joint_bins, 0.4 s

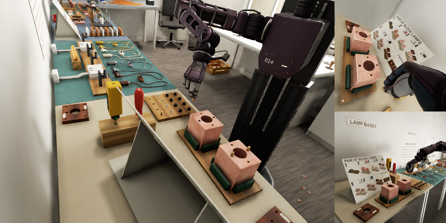R joints 104 57 -111 126 58 -56 61, 467 -138 165, 0 0 -100, 94 35 0, 0, tips 13 32 104, 20 45 106, 5 46 105, -8 34 53, -18 34 47. Torso joints 631. Base. Camera 1009 210 519, -62 -54 -57, -70 70 10

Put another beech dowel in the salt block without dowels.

118 79 135 129 111 105 179 0 128 128 128 128 128 128 128 128 128 128 128 128 128 128 128 129 128 128 128
